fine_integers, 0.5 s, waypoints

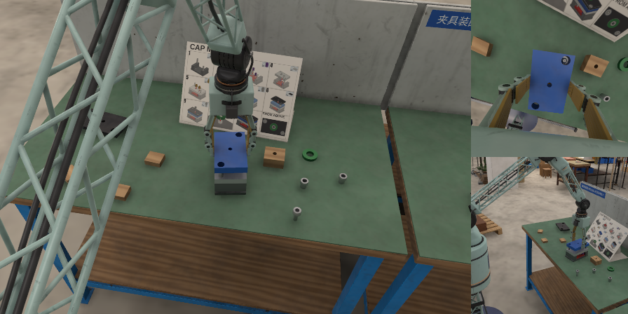R 840 -138 126, 0 0 -100, 20 -98 0, 99. Base. Camera 10 -265 943, 69 9 -71, 15 -99 2
84003,-13753,12637,31243,3114,3,9945,0,0,0

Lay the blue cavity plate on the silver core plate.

83909,-13724,11634,31239,3113,18,8974,0,-5,-1
